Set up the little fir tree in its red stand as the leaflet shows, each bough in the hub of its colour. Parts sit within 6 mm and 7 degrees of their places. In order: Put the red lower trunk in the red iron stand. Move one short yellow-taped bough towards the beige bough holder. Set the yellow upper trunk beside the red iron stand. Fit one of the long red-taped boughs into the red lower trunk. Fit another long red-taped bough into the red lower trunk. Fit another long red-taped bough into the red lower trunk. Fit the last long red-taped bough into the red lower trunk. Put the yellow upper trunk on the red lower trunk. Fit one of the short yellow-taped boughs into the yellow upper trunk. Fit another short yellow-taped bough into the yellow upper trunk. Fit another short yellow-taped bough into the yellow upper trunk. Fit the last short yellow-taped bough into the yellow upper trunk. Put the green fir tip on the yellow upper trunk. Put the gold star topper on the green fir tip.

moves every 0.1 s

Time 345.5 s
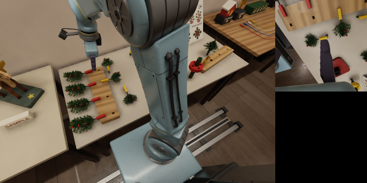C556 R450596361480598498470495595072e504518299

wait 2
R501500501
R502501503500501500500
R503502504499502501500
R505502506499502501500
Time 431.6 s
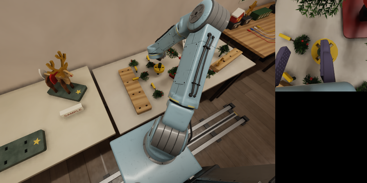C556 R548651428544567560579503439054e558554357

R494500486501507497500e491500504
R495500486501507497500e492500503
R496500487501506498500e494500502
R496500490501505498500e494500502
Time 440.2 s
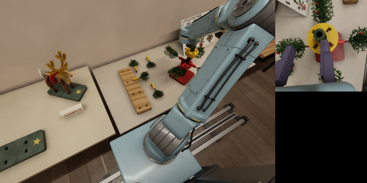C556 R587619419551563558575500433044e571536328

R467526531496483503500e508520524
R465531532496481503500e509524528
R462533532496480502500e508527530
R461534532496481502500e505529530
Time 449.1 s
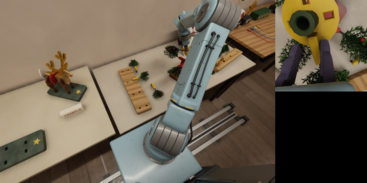C556 R582637423537593499499500400033e561550352

hold
hold
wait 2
R500498499
R499494498
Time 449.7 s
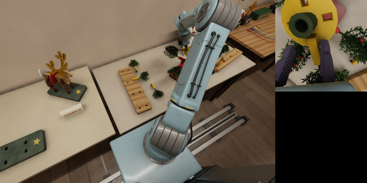C556 R582636422537593499499500400044e561550352

R495485496
R490478494499499499500
R481476493499498495500
R472479492500496492500
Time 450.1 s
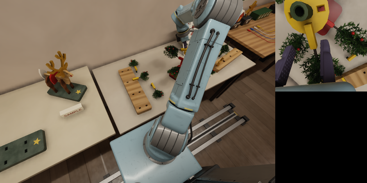C556 R576627420542591500501499400044e557545348

R461487491501494488500e471484493
R454495489501493486500
R451505489501493486500
R452513489501493488500
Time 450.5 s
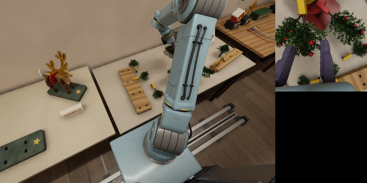C556 R556626415558581507511500401044e543539347

R457524490501493491500
R460532492501493494500
R461537492500494496500e480515518
R462538491500494498500e482518519
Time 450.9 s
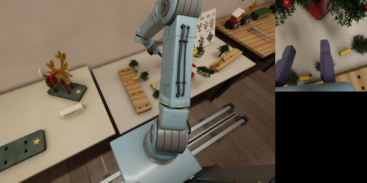C556 R539640412564576513521500402044e531543353

R464539491500494500500e483519519
R462540491500494502500
R461541492499494503500
R462539492498494504500
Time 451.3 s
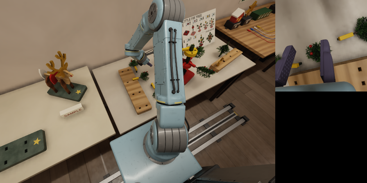C556 R522658408560578518529500404044e523552361

R462539491498494506500
R461540491498495507500
R464538492497495507500e490526516
R466535492497495508500e493525514
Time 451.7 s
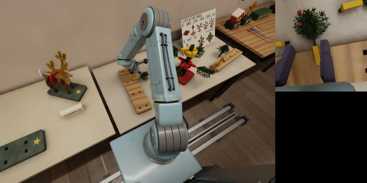C556 R506675404551584520537499407044e517563368

R475526494498496506500e494519510
R483517496499497504500
R492508498
hold
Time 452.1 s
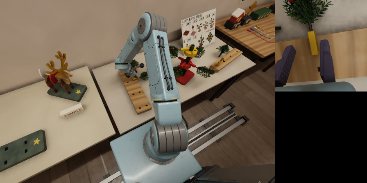C556 R500681403546587520540500408044e514569371

R500500500
hold
R501501500
R502507502
R503515505500501501500
R503521507500502501500
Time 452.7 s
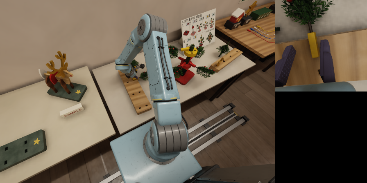C556 R500684404545587520540500408044e515571372

R504522508
R502517507500501500500
R501509506
R501504503
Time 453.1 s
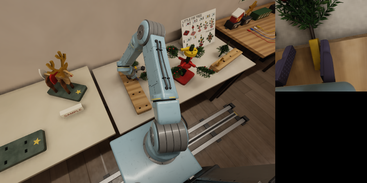C556 R502691407546587519538500407044e514578375

hold
hold
hold
R500500500500500500460
R500500500500500500460
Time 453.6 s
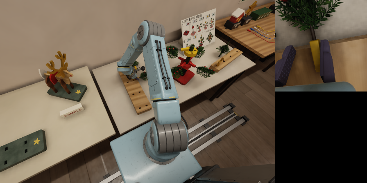C556 R502692407546587519538500407043e514578375

R500500500500500500460
R500500500500500500467
hold
hold
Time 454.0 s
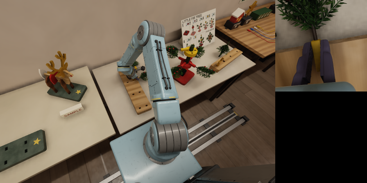C556 R502692407545587519538500407013e514578375

R500498499
R500495499
R500487499
R500479499e507484494
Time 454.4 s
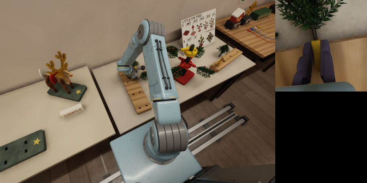C556 R502689407546587519538500407013e514576374

R503469500
R507462501500501500500
R513455503500502500500
R520453503500502500500
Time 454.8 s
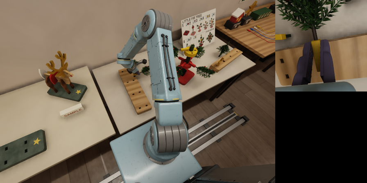C556 R505673408546587519537501407013e519564369

R524450504500503499500e522465478
R525450504500503499500e522468477
R526450504500503499500e519468475
R525451503500503499500e516470474
